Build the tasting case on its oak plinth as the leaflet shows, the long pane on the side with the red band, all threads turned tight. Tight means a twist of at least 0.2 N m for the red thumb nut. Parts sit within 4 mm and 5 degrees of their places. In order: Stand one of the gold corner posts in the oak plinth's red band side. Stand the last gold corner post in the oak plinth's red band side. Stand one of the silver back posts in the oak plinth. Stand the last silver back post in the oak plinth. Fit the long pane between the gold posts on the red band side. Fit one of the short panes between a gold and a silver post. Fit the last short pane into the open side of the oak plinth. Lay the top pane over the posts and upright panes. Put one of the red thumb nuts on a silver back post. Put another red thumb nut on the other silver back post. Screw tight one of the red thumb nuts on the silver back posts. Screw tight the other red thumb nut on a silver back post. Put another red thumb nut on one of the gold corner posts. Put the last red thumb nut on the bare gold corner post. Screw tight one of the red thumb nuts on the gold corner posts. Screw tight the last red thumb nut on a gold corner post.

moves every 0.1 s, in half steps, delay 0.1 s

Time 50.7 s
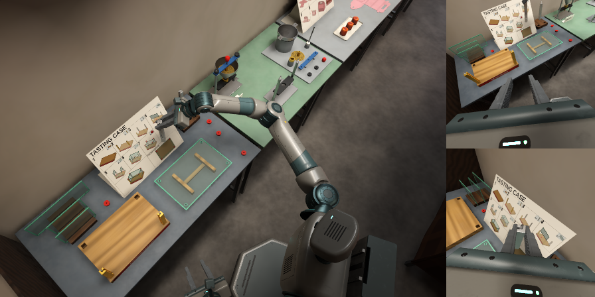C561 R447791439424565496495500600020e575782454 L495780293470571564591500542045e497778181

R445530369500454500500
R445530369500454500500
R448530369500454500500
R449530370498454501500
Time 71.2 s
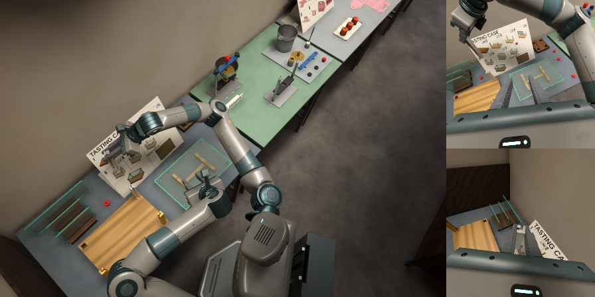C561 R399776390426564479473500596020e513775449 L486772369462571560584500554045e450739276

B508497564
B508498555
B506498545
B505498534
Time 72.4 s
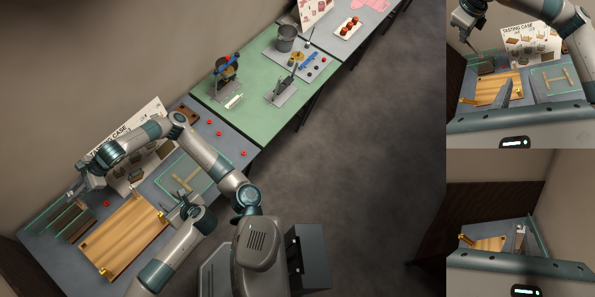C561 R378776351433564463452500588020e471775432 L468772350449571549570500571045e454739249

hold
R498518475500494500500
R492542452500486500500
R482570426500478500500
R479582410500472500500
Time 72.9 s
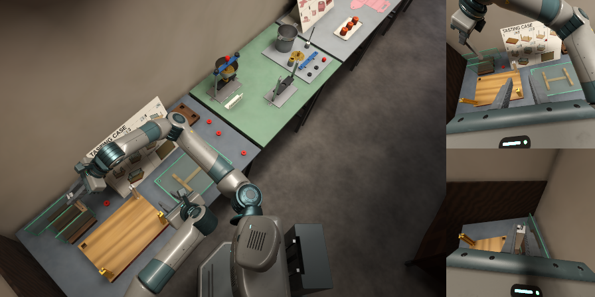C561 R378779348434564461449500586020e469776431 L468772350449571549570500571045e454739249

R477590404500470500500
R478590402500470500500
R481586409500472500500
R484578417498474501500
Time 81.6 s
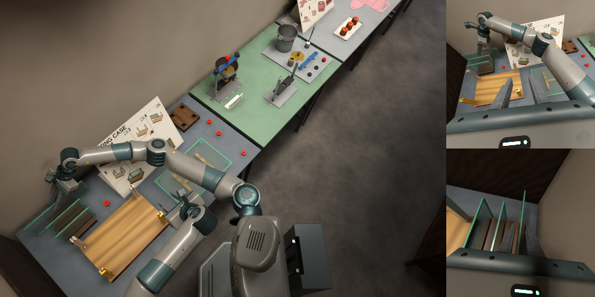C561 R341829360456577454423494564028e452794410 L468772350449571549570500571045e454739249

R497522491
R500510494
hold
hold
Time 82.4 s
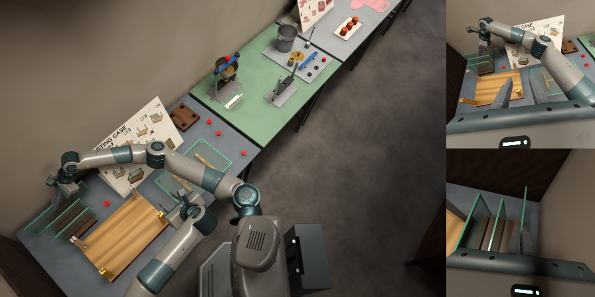C561 R340834359456577454423494564004e452797409 L468772350449571549570500571045e454739249

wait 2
R501468497
R503438497
R511408496
R523394494
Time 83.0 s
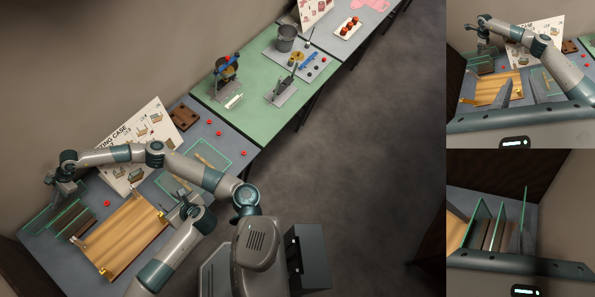C561 R340828359456577453423495564004e451795408 L467772350449571549570500571045e454739249

R533382493
R538372489
R542366487499502498500
R543366485
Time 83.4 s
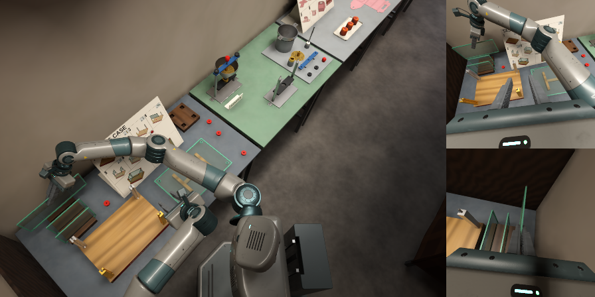C561 R345809358456577454423494564004e452786410 L468772350449571549570500571045e454738249

R550366485
R557372482
R571382479497500499500
R589398475
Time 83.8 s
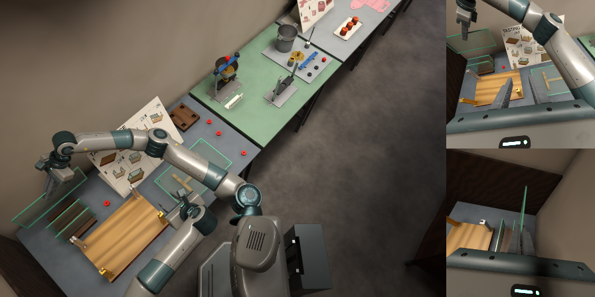C561 R353787355456577454424495565004e454774411 L468772350449571550570500571045e454739249

R606426469497502499500e537472546
R621452464
R631476463
R635490461499500498500
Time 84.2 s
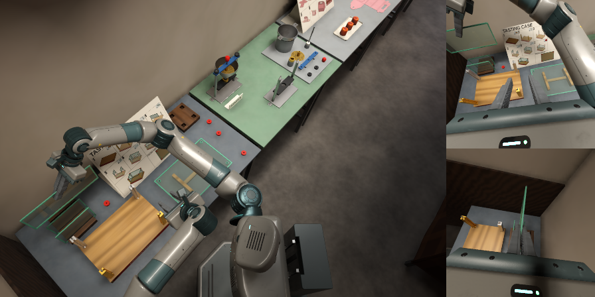C561 R370775350455576454425496566004e460768418 L468772350449571550570500571045e454739249

R635498461499500496500
R627500464
R608500469
R583500475
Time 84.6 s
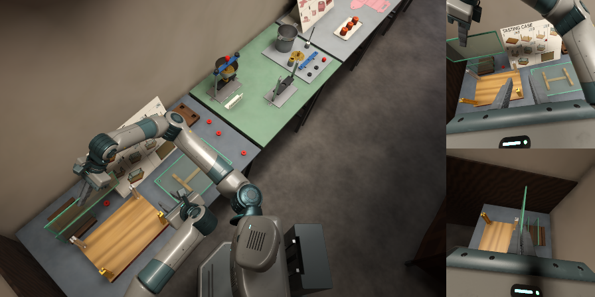C561 R392775345455577454426497567004e468769428 L468772350449571550570500571045e454739249

R551500482
hold
R509498495
hold
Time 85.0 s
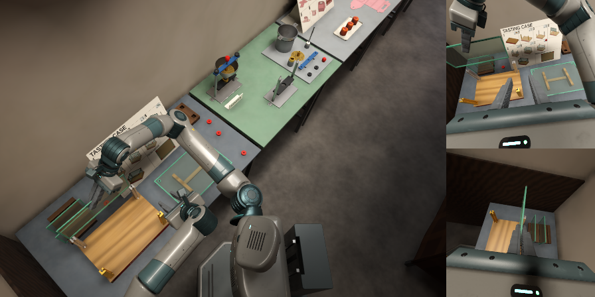C561 R400775342456577454425497566004e471769431 L468772350449571550570500571045e454739249

hold
B499501500
B492506502
B482514506
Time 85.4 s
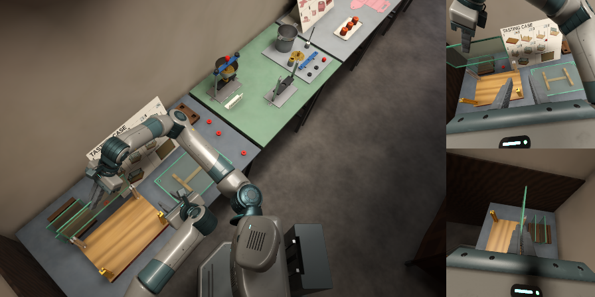C561 R400775342456577453425497566004e471769431 L468772350449571549570500571045e454739249

B473521508
B472522508
B480516506
hold
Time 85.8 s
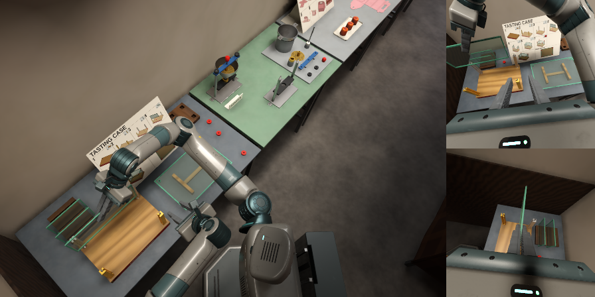C561 R411774329457577453424497564004e478769422 L479771339448570549568500573045e465738239

hold
hold
hold
hold
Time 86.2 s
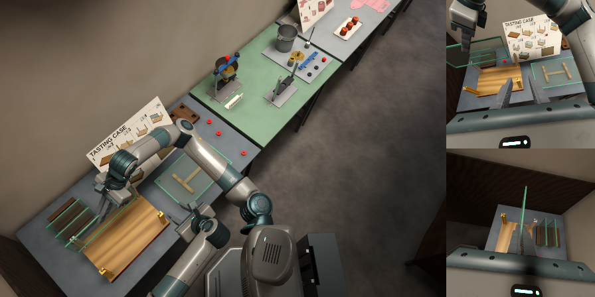C561 R409776331458577452424498564004e479770420 L476773340449571548568500573045e466739237

hold
hold
hold
hold
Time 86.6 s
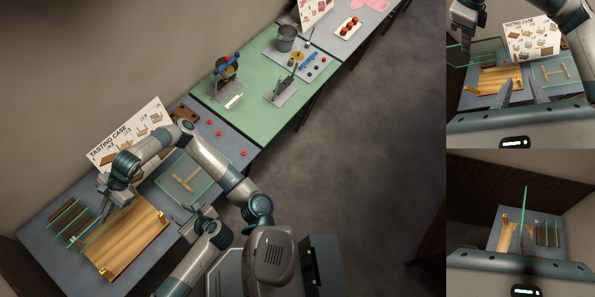C561 R411775329457577453424497564004e479769420 L478772339448570548568500573045e467739237

hold
hold
hold
R530504482 L505476475
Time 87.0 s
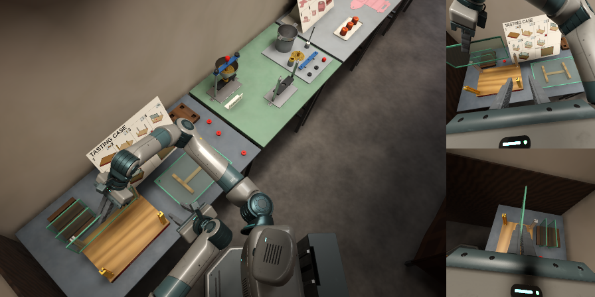C561 R410775330457577452424497564004e479769420 L478772339448571548568500573045e467739237

R555514468499502498500 L504454453
R581522453497502499500 L503426425
R594526447497502497500 L507414412
R585534451 L505406406
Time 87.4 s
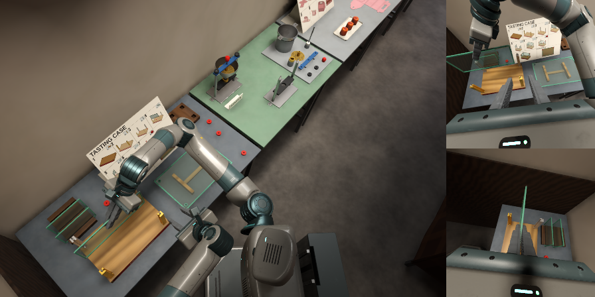C561 R419778325457577452424498565004e480770421 L478764331448571548568500573045e468736232

R568540463499502496500 L505410410
R541544478 L504426427
R522544489 L503446444
R509532495 L503468465
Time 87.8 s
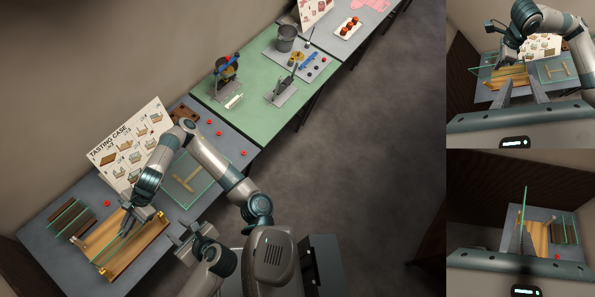C561 R430785319457577452425500566004e481771422 L478750317448570549568500573045e471731218

R506518498 L503482482
R503506497 L503490491
hold
hold
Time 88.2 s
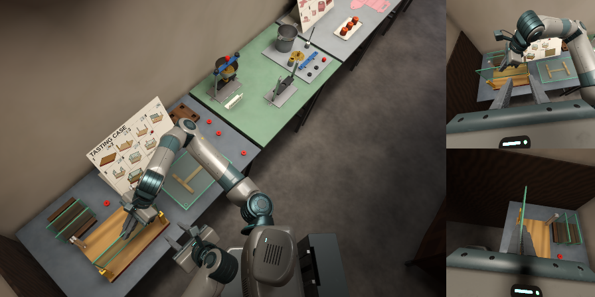C561 R430788319458577452425500566004e481774423 L479747314448571548568500573045e473730214

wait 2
R502498499
R502504499
R502508499
R502512499
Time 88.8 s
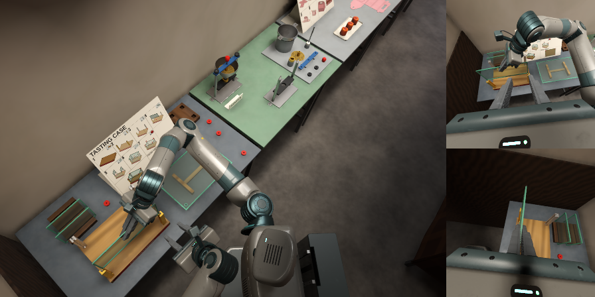C561 R430789319458577452425500566004e481774423 L479747314448571548568500573045e473730214

R502512499
R502512499
R503510497
R503510497
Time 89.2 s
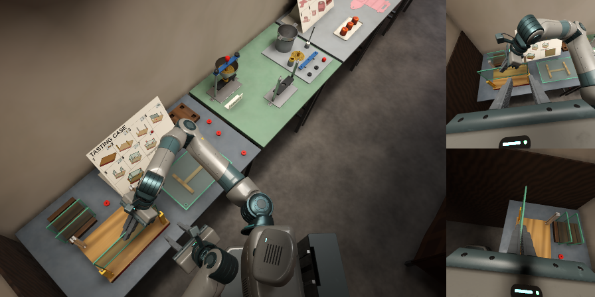C561 R430791319458577452425500566004e481775424 L479747314448571548568500573045e473730214

R503510497
R502512499
R502512499
R504512499
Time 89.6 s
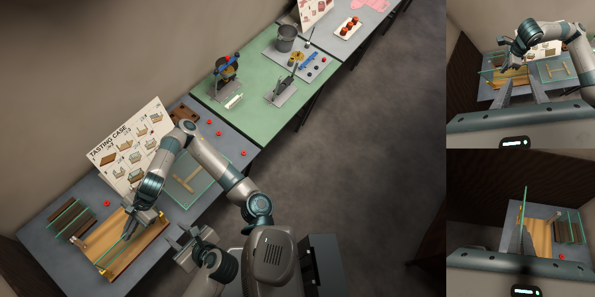C561 R430794319458577452425500566004e482777424 L479747314448571548568500573045e473730214

R503510497e503502503
hold
hold
hold
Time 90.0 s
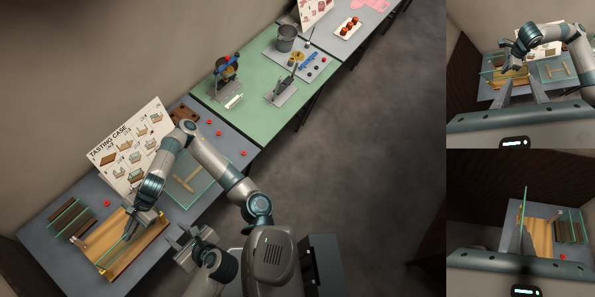C561 R430796319458577452425500566004e482777425 L479747314448571548568500573045e473730214

R504524499
R504552499
R504580499
R503592497
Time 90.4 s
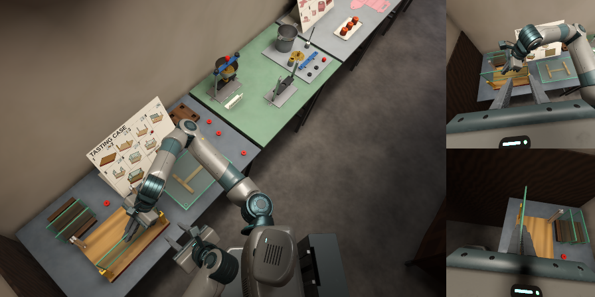C561 R430800319458577452425500566004e483779425 L479747314448571548568500573045e473730214

R501596497
R503594497
R504578499
R504562499e509528510
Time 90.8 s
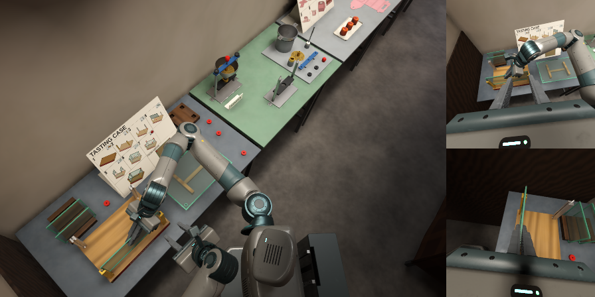C561 R430816319458577452425500566004e484788427 L479747314448571548568500573045e473730214

R504544499e506522504
R504534499e503518501
Re499514498
hold
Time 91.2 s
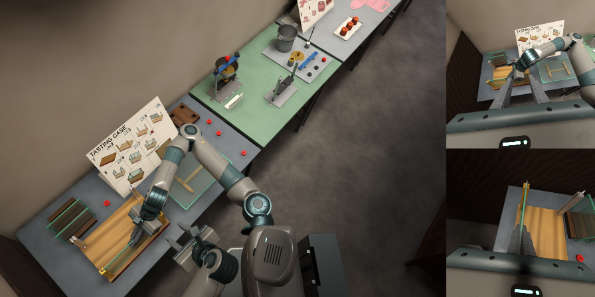C561 R430825319458577452425500566004e485793429 L479747314448571548568500573045e473730214

hold
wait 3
R501500497
R502500499
hold
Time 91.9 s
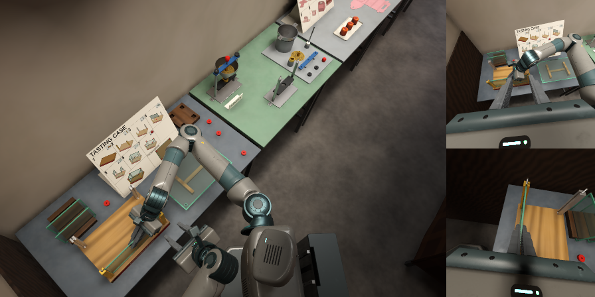C561 R430826319458577452425500566004e485794429 L479747314448571548568500573045e473730214

hold
R502502499500500500524
hold
hold
hold
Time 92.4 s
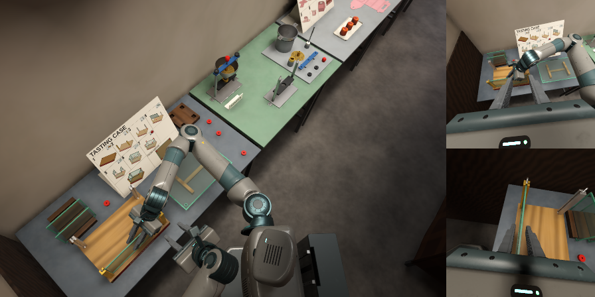C561 R430827319458577452425500566028e486794429 L479747314448571548568500573045e473730214

R504480499
R507450502
R502420508501500502500e500458500
R494404514
